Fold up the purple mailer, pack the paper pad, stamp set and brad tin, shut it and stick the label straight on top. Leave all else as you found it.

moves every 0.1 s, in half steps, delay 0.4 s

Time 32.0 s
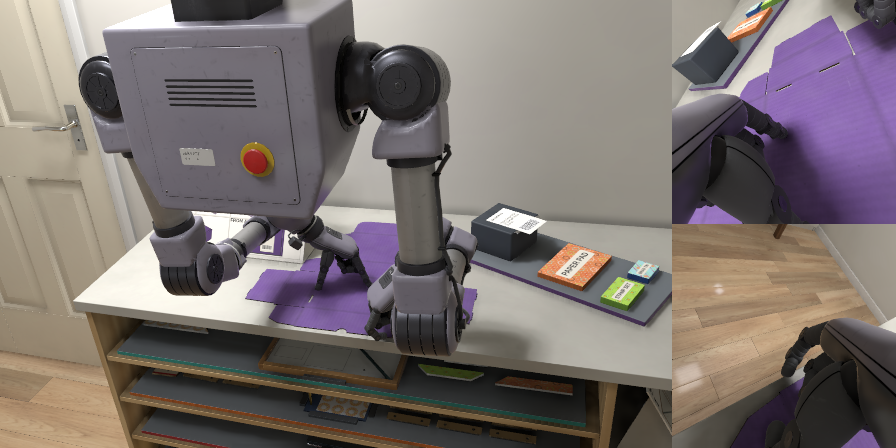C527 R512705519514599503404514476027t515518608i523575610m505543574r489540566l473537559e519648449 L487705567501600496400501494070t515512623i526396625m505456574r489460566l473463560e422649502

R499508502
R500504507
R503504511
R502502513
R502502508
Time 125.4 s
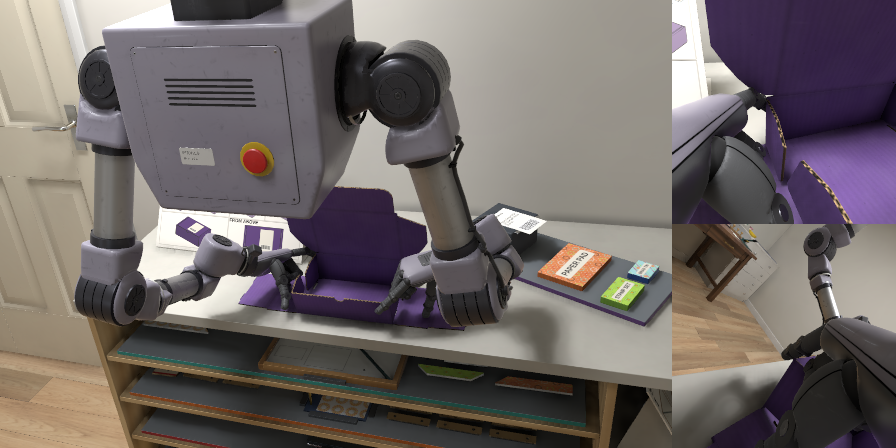C527 R518698530460591507410462479064t518496625i526605624m505544575r489540566l473537559e538647461 L465702562562575479460507409096t515538607i529368604m505460564r489462559l473460602e393645481

R496528507498512511500t495484494m500499501 Li499502501
Rt497484494i500501500 Li499501501
Rt498484494 Li499501501l500494503
Rt498483493 Li499501501l500494503
Rt499482492 Li499501501l500494503
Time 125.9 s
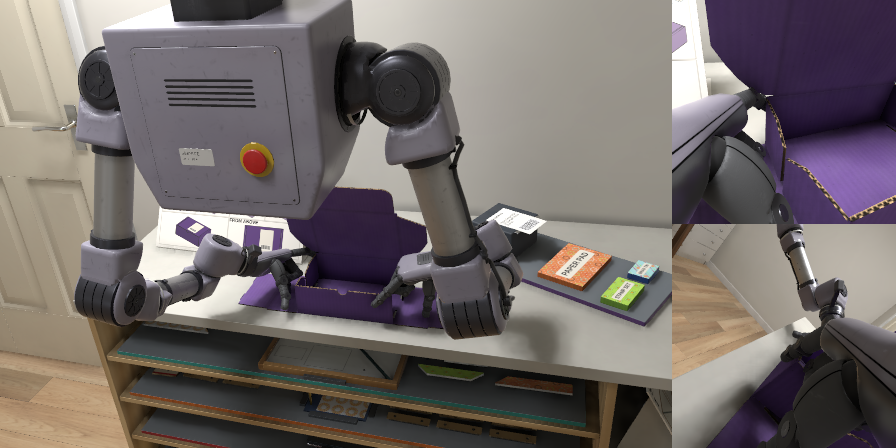C527 R517699532464592514407463504066t514493624i526604625m505544574r489540566l473537559e538647455 L465701561562575479460507409096t515538607i529367604m505460564r489462559l473459602e393645481

Rt499481492m500501500 Li498501501l500494504
R500526507t499480492 Li498502501l500494504
R500526507t499480491m500500499 Li498502502l500494504
Rt500479491i500502499 Li498501501l500494503
Rt500479491 Li498501501l500494503
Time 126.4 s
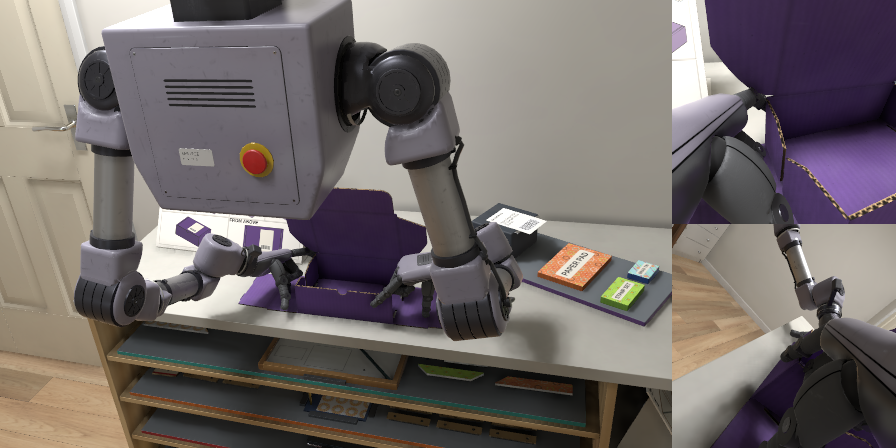C527 R516699532463592515407462503066t514492624i526604625m505543575r489540566l473537559e537647455 L465701561562575479460507409096t515538607i529367604m505460564r489462559l473458602e393645481

Rt500479491i500503499 Li498501501l500494503
Rt500478490 L499504495496500502500i498501501l500494504
R500526504t501478490 L500496496495500511500i498501501l500494504
Rt501477490i500503499 L505494496494496513500i498502502l500496503
L513496494493488503500i497503502l501499500
